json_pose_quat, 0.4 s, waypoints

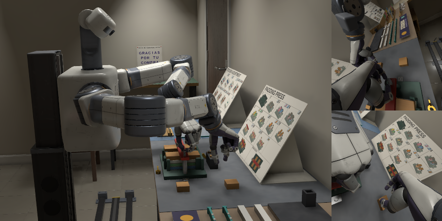R 470 -185 888, 0 0 -100, 77 63 0, 15, tips 15 26 124, 15 68 126, 6 44 75, -10 40 66, -22 39 60. L 362 -104 892, 0 0 -100, -50 86 0, 9, tips 17 -30 107, 18 -62 108, 6 -44 67, -10 -42 60, -21 -41 54. Base. Camera 213 -1449 1328, 6 98 -21, 100 -7 -3
{"right": {"position": [0.470, -0.185, 0.888], "rotation": [0.001, -0.429, -0.903, -0.002], "gripper": 0.015, "thumb": [0.015, 0.026, 0.124], "index": [0.015, 0.068, 0.126], "middle": [0.006, 0.044, 0.075], "ring": [-0.010, 0.040, 0.066], "little": [-0.022, 0.039, 0.060]}, "left": {"position": [0.362, -0.104, 0.892], "rotation": [0.001, -0.260, 0.965, 0.000], "gripper": 0.009, "thumb": [0.017, -0.030, 0.107], "index": [0.018, -0.062, 0.108], "middle": [0.006, -0.044, 0.067], "ring": [-0.010, -0.042, 0.060], "little": [-0.021, -0.041, 0.054]}, "base": [0.000, 0.000, 0.000]}

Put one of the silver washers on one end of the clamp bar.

{"right": {"index": [0.015, 0.068, 0.125], "ring": [-0.010, 0.040, 0.065], "little": [-0.021, 0.039, 0.060]}, "left": {"position": [0.362, -0.104, 0.888], "gripper": 0.006, "thumb": [0.017, -0.031, 0.105], "index": [0.018, -0.059, 0.107], "middle": [0.006, -0.043, 0.068], "ring": [-0.010, -0.041, 0.061], "little": [-0.021, -0.040, 0.055]}}
